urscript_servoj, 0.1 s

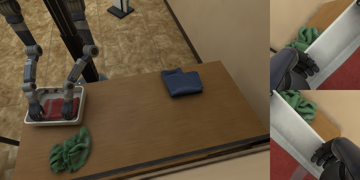R joints -6 21 1 55 7 -27 -13, 616 -132 58, 21 0 -98, 96 21 20, 37, tips 15 21 125, 21 72 125, 4 73 125, -12 72 121, -27 75 109. L joints 10 30 -50 51 -7 -29 37, 616 64 58, 21 0 -98, -96 20 -20, 36, tips 14 -21 124, 21 -72 126, 4 -72 125, -13 -72 122, -27 -74 109. Torso joints 759. Base. Camera 1015 559 1079, -50 0 -86, 3 100 -1
servoj([-0.1130, 0.3744, 0.0240, 0.9538, 0.1249, -0.4795, -0.2275]) # right
rq_move(158) # right
set_thumb([0.015, 0.021, 0.125]) # right
set_index([0.021, 0.072, 0.125]) # right
set_middle([0.004, 0.073, 0.125]) # right
set_ring([-0.012, 0.072, 0.121]) # right
set_little([-0.027, 0.075, 0.109]) # right
servoj([0.1714, 0.5154, -0.8648, 0.8899, -0.1292, -0.5034, 0.6449]) # left
rq_move(158) # left
set_thumb([0.014, -0.021, 0.124]) # left
set_index([0.021, -0.072, 0.126]) # left
set_middle([0.004, -0.072, 0.125]) # left
set_ring([-0.013, -0.072, 0.122]) # left
set_little([-0.027, -0.074, 0.109]) # left
set_torso([0.759])
set_base([0.000, 0.000, 0.0000])

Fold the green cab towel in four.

servoj([-0.1149, 0.3683, 0.0266, 1.0194, 0.1123, -0.5381, -0.2135]) # right
rq_move(160) # right
set_thumb([0.015, 0.022, 0.124]) # right
set_middle([0.004, 0.072, 0.125]) # right
set_ring([-0.013, 0.073, 0.122]) # right
servoj([0.1975, 0.5169, -0.8722, 0.9569, -0.0903, -0.5581, 0.5979]) # left
rq_move(159) # left
set_thumb([0.014, -0.022, 0.124]) # left
set_middle([0.005, -0.073, 0.125]) # left
set_ring([-0.013, -0.073, 0.122]) # left
set_little([-0.028, -0.075, 0.110]) # left
set_base([0.000, 0.000, -0.0003])
